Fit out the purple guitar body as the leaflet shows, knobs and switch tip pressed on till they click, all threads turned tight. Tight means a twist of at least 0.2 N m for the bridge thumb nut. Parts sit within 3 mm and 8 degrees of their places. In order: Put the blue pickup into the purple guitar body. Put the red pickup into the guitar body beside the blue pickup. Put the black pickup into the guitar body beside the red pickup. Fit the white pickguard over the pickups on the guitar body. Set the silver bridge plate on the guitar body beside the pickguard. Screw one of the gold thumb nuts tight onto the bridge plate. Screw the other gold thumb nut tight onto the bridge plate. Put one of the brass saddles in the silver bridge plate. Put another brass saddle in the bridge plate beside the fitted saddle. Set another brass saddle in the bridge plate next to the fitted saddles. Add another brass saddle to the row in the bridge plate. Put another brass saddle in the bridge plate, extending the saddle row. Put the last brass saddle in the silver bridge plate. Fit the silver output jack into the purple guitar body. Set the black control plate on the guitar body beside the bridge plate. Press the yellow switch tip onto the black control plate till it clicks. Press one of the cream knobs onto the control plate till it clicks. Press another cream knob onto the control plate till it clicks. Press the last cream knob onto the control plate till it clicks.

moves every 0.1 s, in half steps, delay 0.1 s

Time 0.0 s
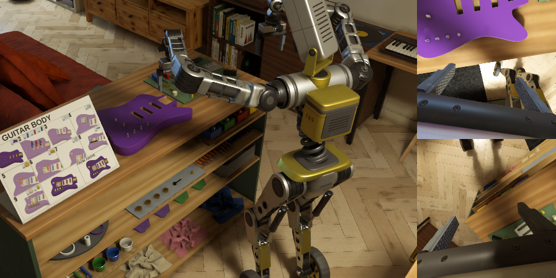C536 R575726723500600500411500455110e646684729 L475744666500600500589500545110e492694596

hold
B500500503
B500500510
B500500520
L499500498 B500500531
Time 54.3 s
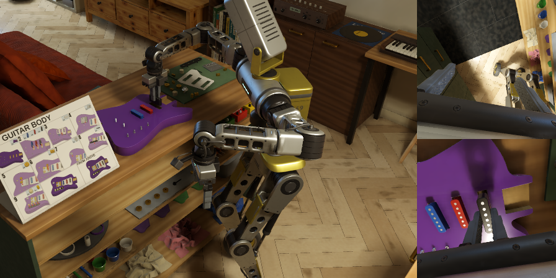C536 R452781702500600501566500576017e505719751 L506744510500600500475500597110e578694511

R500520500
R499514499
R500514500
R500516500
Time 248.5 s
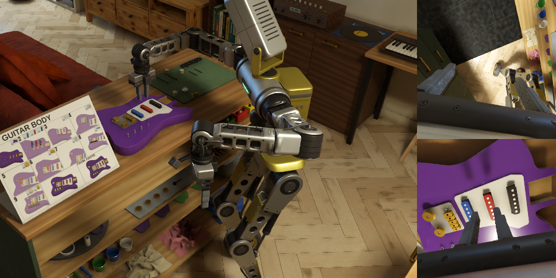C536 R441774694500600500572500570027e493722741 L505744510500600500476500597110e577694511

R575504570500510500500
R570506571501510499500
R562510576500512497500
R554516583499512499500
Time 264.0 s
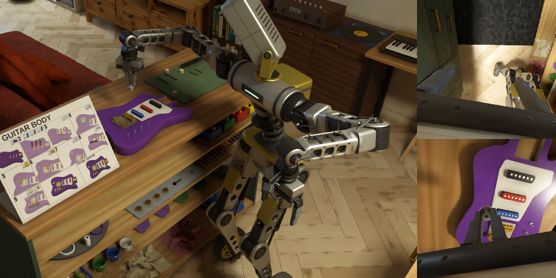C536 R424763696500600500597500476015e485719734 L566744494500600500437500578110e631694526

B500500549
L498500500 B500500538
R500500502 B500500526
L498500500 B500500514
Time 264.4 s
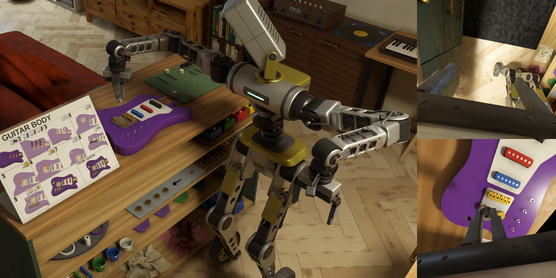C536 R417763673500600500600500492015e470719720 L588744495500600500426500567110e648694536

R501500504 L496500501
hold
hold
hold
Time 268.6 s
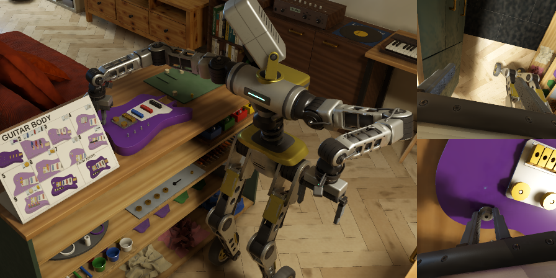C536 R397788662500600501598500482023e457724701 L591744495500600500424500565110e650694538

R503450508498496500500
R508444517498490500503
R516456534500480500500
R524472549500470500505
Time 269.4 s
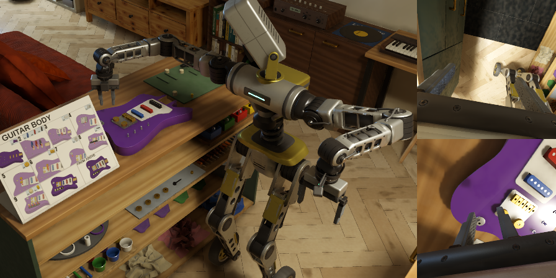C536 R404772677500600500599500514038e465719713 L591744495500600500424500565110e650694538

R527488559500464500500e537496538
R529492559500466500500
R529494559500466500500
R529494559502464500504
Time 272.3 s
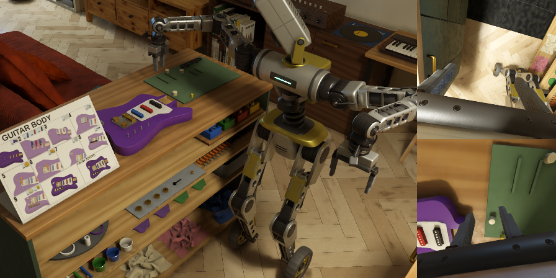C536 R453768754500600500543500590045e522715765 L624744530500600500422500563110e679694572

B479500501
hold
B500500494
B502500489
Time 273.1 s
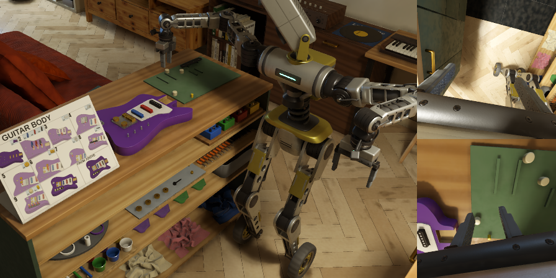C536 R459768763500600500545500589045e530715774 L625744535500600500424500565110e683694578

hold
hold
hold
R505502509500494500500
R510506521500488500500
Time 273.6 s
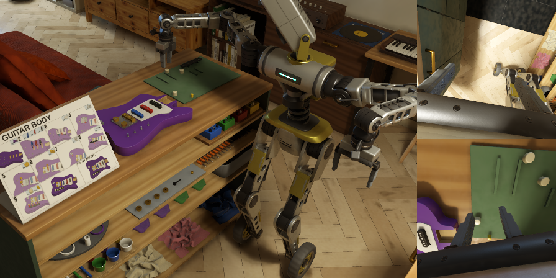C536 R459768763500600500545500589045e530715774 L626744535500600500424500565110e683694578

R516510534500480500500
R519510546500474500500
R524512554500470500500
R527516559500466500500e531512509
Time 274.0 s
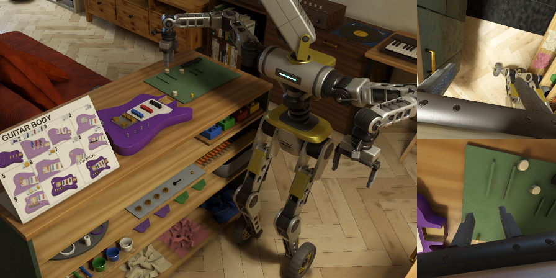C536 R462770770500600500532500595045e534715776 L626744535500600500424500565110e683694578

R527516561500464500500
R527516561500464500500
R529514561500464500500
R529514561500464500500
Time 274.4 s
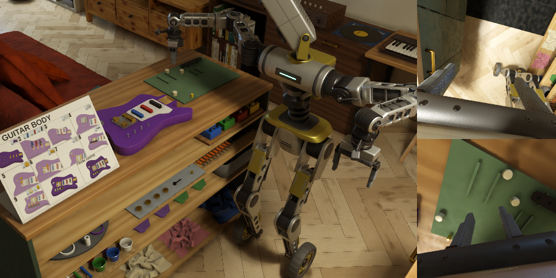C536 R468774783500600500506500600045e540716777 L626744535500600500424500565110e684693578

R527516561500464500500
R527516561500464500500e512514503
R527514561500464500500
R527514559502464500500
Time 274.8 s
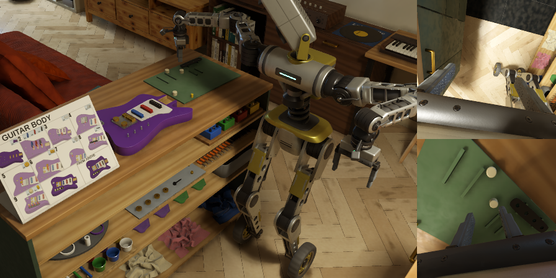C536 R474777797500600499478501598045e544718778 L626744535500600500424500565110e684693578

R527516561502464500500
R529516561500464500500
R529516561500464500500
R527514559500464500500
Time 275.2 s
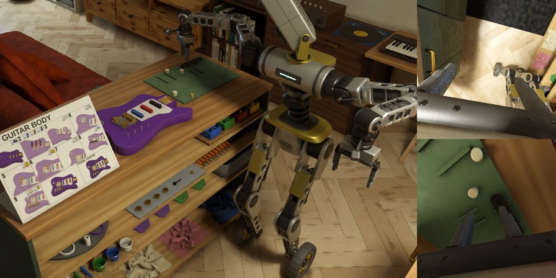C536 R481780810500600500453501588045e544720778 L626744535500600500424500565110e683694578

R524514556500466500500
R522512548502470500500
R516508536502478500500
R511506525500484500500
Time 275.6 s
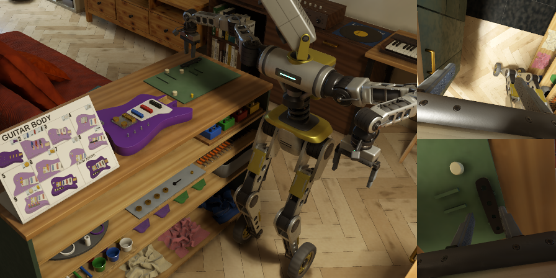C536 R486783823500600500432500574045e542722778 L626744535500600500424500565110e683694578

R506504513
hold
hold
hold
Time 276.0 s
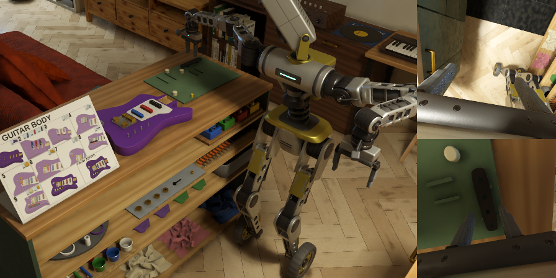C536 R488784826500600500427501569045e540723777 L626744535500600500424500565110e683694578

R500512500
R498526500
R498538498
R498542498e498528496
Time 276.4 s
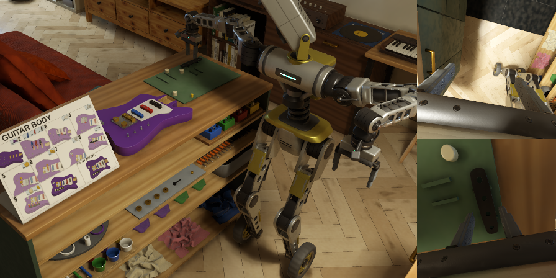C536 R487788826500600500427501569045e539724777 L626744535500600500424500565110e683694578

R500536500
R500528500
hold
R500504500
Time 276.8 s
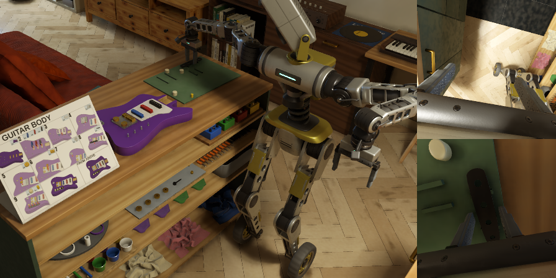C536 R487796826500600500427501569045e538729776 L626744535500600500424500565110e683694578

hold
R500500500500500502460
R500500500500500502460
R500500500500500500467
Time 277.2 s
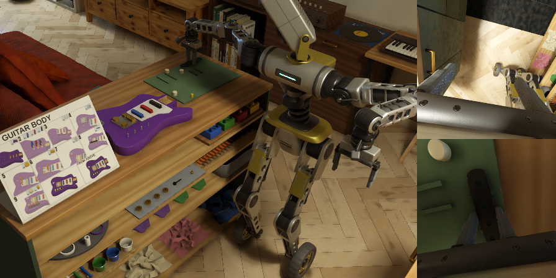C536 R487796826500600500427500569033e539729777 L626744535500600500424500565110e683694578

hold
hold
hold
R500482500
R500462500
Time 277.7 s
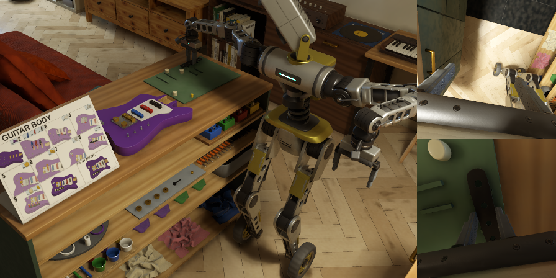C536 R487796826500600500427500569033e539729777 L626744535500600500424500565110e683694578

R499444494
R496436484
R489442455
R479454426e539478506
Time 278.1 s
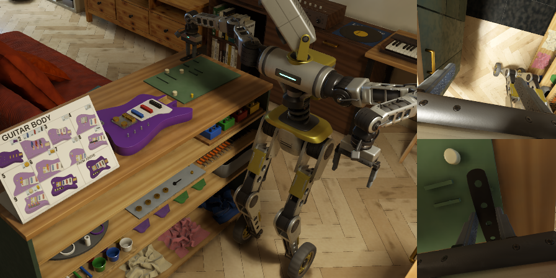C536 R487784824500600500427500569033e542723778 L626744535500600500424500565110e683694578

R474464410500498500500
R471472403
R472480396
R470488395
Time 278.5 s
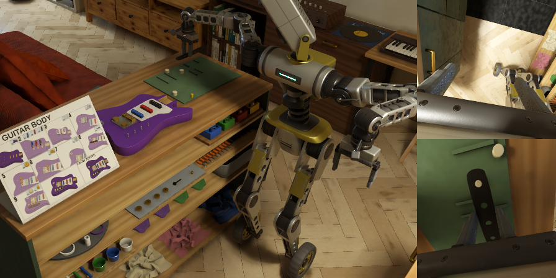C536 R482776806500600501427499568033e549718778 L626744535500600500424500565110e683694578

R470492395e490496499
R470494395e482500498
R470496395500498500500e478502499
R470498395
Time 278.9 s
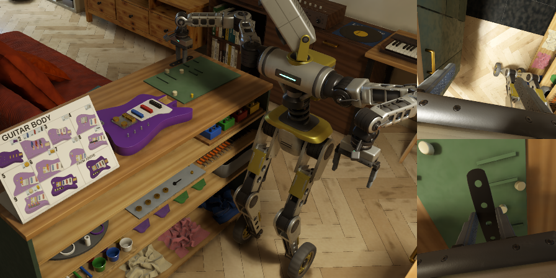C536 R475774783500600501427499568033e547716778 L626744535500600500424500565110e683694579

R470502395
R470502397
R470500397e446508488
R470500395498498500500
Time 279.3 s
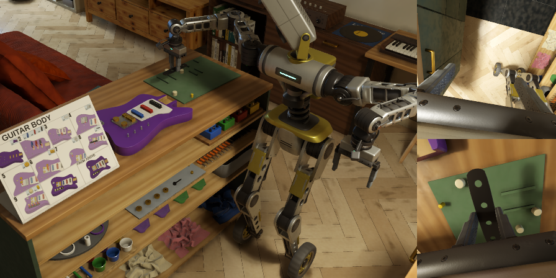C536 R469773759500600501426499567033e539715777 L626744535500600500424500565110e684693578

R470498395
R470500397
R470500397
R470500395e425514462
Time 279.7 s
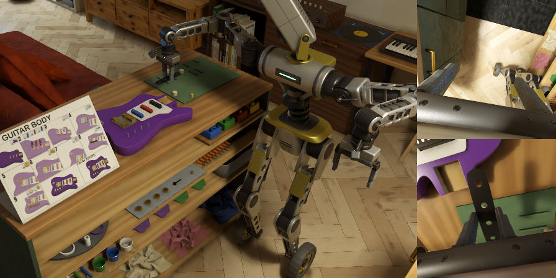C536 R462774736500600500426500567033e525716772 L626744535500600500424500565110e683694578

R470500395
R470500395500498502500
R470502397
R470502397
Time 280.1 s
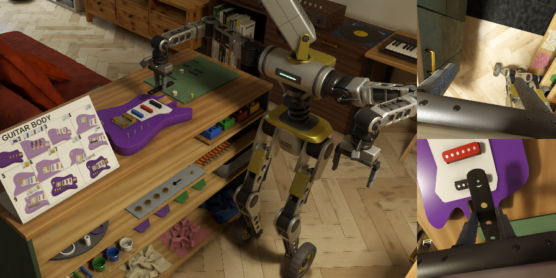C536 R456774713500600501425499566033e508718762 L626744535500600500424500565110e683694578

R470506397
R470510397
R470514397
R470518397500498500500
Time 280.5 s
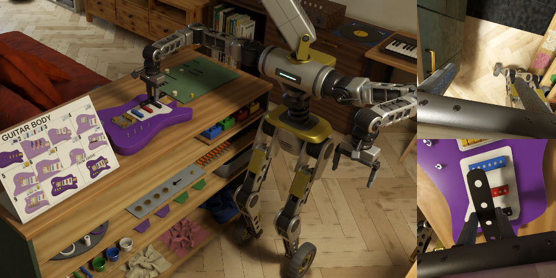C536 R449775690500600501425499566033e493720747 L626744535500600500424500565110e683694578

R470520397
R472522398
R473520406
R476518416498498502500e481508418
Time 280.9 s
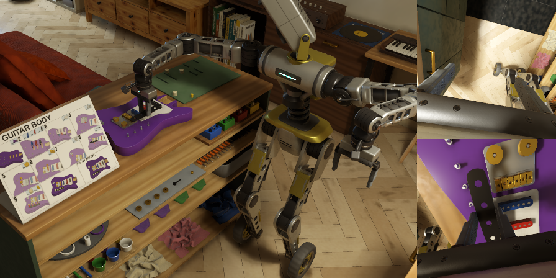C536 R443779667500600501424500566033e483724726 L626744535500600500424500565110e683694578

R481514436e489500437
R487510455
R493504477
hold
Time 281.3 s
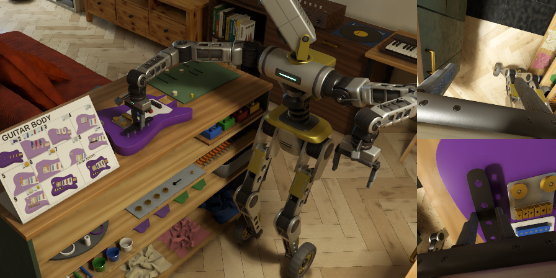C536 R439783652500600500424499565033e480725711 L626744535500600500424500565110e683694578

hold
hold
R500506500502500502500
R498510500504500504500
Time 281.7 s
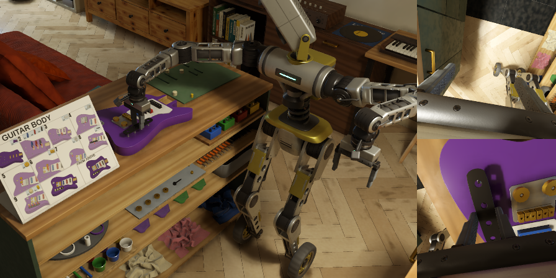C536 R439783651499600500424499565033e480725710 L626744535500600500424500565110e683694578

R498512500504500502500
R500514502
R500514502
R500514500
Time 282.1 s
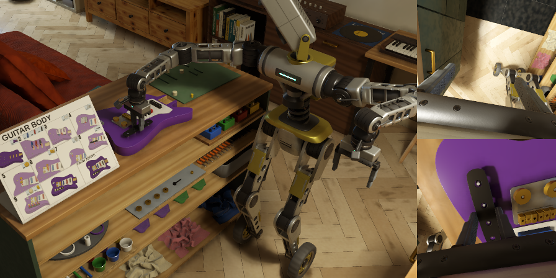C536 R438785651498600503424497565033e480726709 L626744535500600500424500565110e683694578

R500514500
R500514500
hold
hold
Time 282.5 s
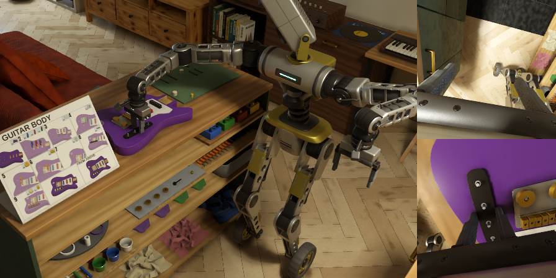C536 R438788651498600503424497565033e480727709 L626744535500600500424500565110e683694578

R500502500
hold
R500502500500500500510
R500502500500500500508
hold
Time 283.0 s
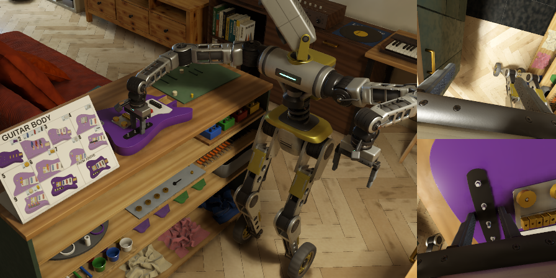C536 R438789651498600502424497565043e480727709 L626744535500600500424500565110e683694578

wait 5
R500502500
hold
hold
R498486500
R500468502
R505450507
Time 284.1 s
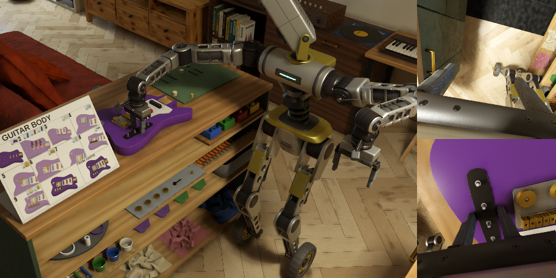C536 R438788651498600502424497565041e480727709 L626744535500600500424500565110e683694578

R514444520500500500496
R530456547
R542472572500502500496
R550482585
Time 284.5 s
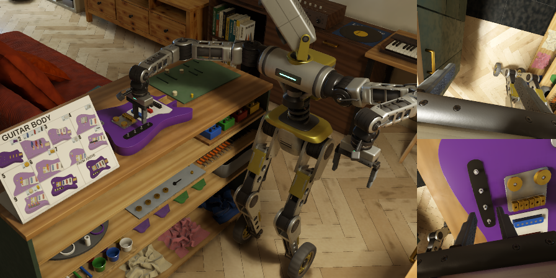C536 R442777657498600502424497565037e481724717 L626744535500600500424500565110e683694578

R552488587500502498496
R554492586
R554496586500500498497
R554498588500500498500
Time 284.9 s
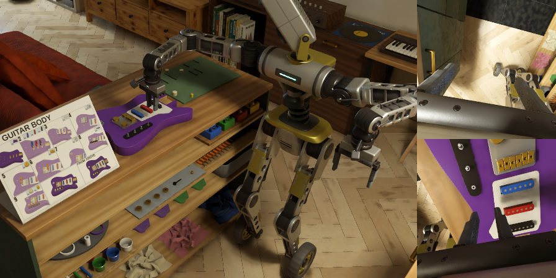C536 R453774675498600502425497566029e488722738 L626744535500600500424500565110e683694578

R552502589500502498500
R545508592
R537514594500502498500e573490574
R529518597e574494562
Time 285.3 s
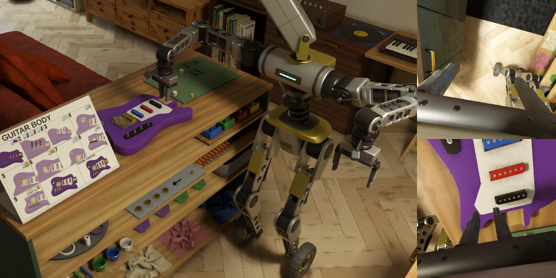C536 R464774695498600502425498567026e501719757 L626744535500600500424500565110e683694578

R525520596498500498500
R533522593
R544522588500502498500
R559520578e589492538
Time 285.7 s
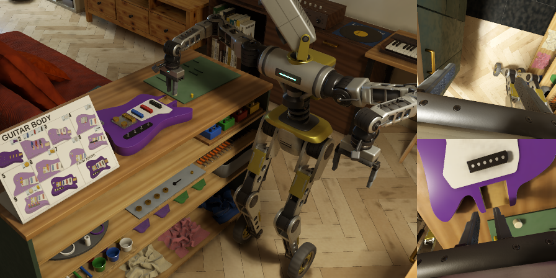C536 R471779716499600500426499567026e519716770 L626744535500600500424500565110e683694578

R568520571e599494535
R566518563e591490524
R559514556500502498500e580490515
R545510541e563492509
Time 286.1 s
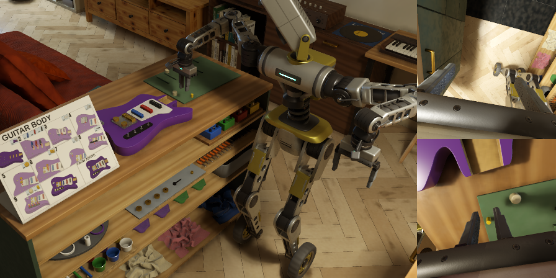C536 R484783733499600500426499568026e540714777 L626744535500600500424500565110e683694578

R531508527e545496505
R516504514
R505502506
hold
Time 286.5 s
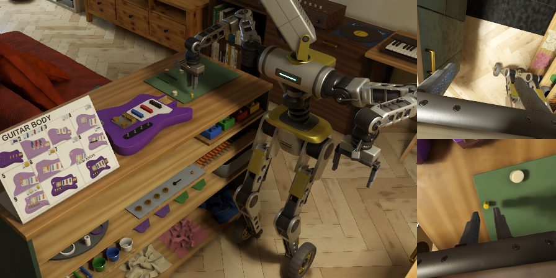C536 R492785739500600500427500568026e550713778 L626744535500600500424500565110e683694578

hold
R500512498
R500526498
R498536498
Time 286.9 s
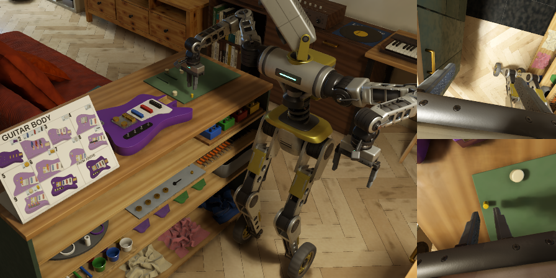C536 R492786739500600500427500568026e550713778 L626744535500600500424500565110e683694578

R498540498
R500536500
R500526500e498512502
R500514500e498512500
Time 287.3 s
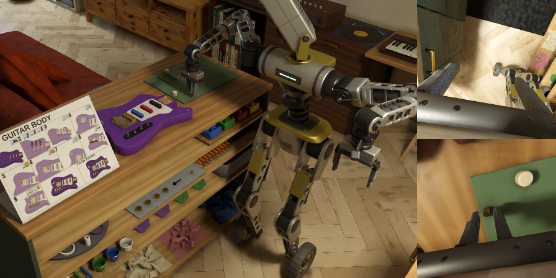C536 R492794739500600500427500568026e547714778 L626744535500600500424500565110e683694578

Re500504500
hold
R500500500500500500474
R500500500
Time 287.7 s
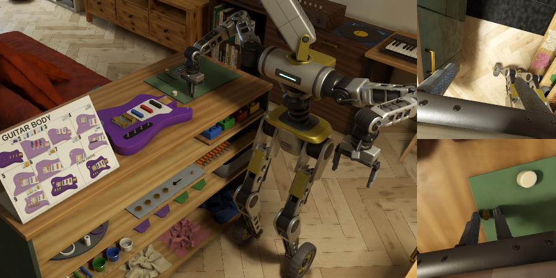C536 R492796739500600500427500568026e546716778 L626744535500600500424500565110e683694578

hold
hold
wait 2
R500484500
R500466498
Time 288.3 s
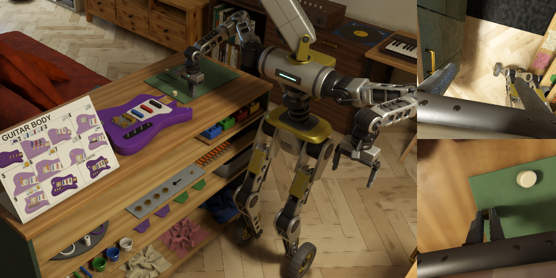C536 R492796739500600500427500568011e546716778 L626744535500600500424500565110e683694578

R493452495
R484444486
R464452464e455502495
R445466444500498500500e424508489
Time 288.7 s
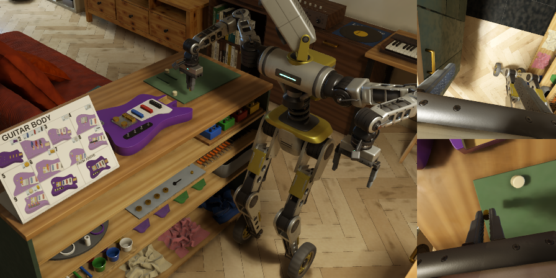C536 R489785736500600500427500568011e547713778 L626744535500600500424500565110e683694578

R432474435e405512479
R432476431e404510471
R434476429e405508463
R439478426500498500500e411514458
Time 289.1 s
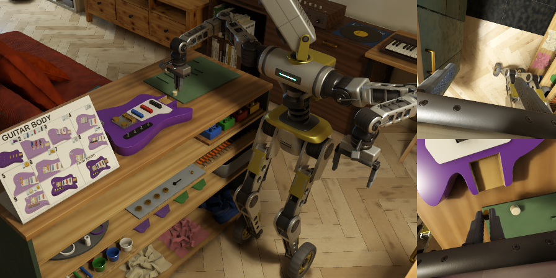C536 R475779722500600500426500568011e528715773 L626744535500600500424500565110e683694578

R450482417e416512453
R465488407500498502500e419512445
R475492402500498502500
R479494404
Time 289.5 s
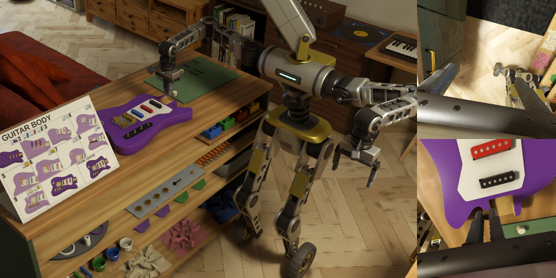C536 R465775703500600500425500567011e509718763 L626744535500600500424500565110e683694578

R473500404
R467508407500498500500
R460514410
R454518415
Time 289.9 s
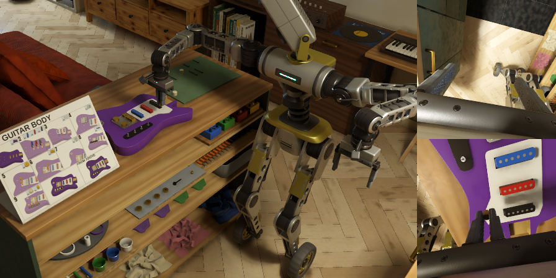C536 R459776682501600501425500566011e494721747 L626744535500600500424500565110e683694578

R455520423
R460518434498498502500
R470512449e480504448
R480508466e488498465
